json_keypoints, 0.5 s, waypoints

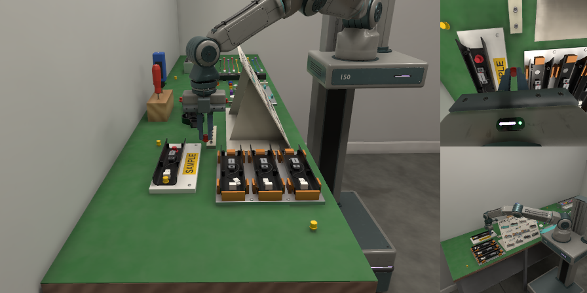R 489 -548 77, 0 0 -100, 0 100 0, 12. Base. Camera 1407 -516 446, -91 1 -40, 1 100 -1
{"arm": {"points": [488.8, -547.5, 197.1, 488.5, -563.7, 77.1, 488.6, -531.4, 77.1]}, "base": [0.0, 0.0, 0.000]}

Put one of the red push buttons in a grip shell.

{"arm": {"points": [524.8, -485.2, 183.9, 524.6, -495.2, 63.9, 525.0, -475.2, 64.0]}}
